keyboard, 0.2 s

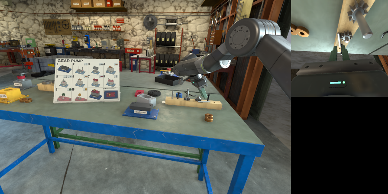R 354 288 805, 52 85 5, -9 0 100, 14. Base. Camera 367, 1 36 93, 100 -2 0

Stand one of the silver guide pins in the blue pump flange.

> d5 f16
